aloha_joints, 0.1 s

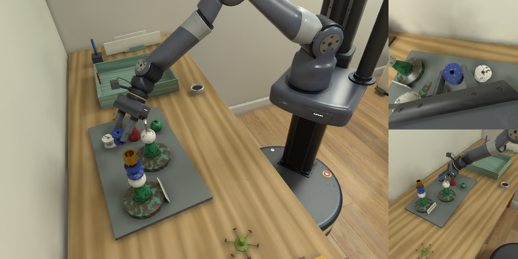R joints 41 63 63 69 32 85, 656 -372 100, 76 0 -65, 0 -100 0, 41. Torso joints 541. Base. Camera 982 221 663, -57 -49 -66, -61 79 -6
[0.719, 1.101, 1.098, 1.210, 0.566, 1.476, 0.37, 0.541, 0.000, 0.000, 0.000]

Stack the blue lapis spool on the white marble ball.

[0.770, 0.984, 1.206, 1.155, 0.621, 1.483, 0.27, 0.541, 0.000, 0.000, 0.000]
